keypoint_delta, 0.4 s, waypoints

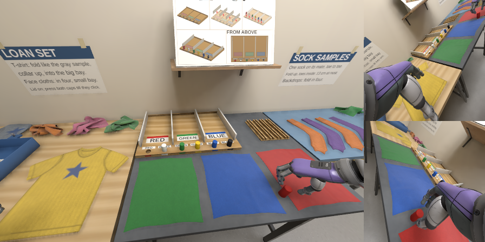R 378 426 207, 0 100 0, -71 0 70, 38, tips 15 20 125, 24 73 125, 6 73 125, -10 40 66. L -407 293 40, 0 100 0, -38 0 -93, 96, tips 15 12 123, 21 -106 124, 4 -106 125, -13 -107 122. Base. Head -28 36. Camera 495, 0 59 81, 100 0 0

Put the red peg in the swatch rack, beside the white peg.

R500528500497500502503500495t500499499i500499500m500500500r500500500 L500500500 B500500500
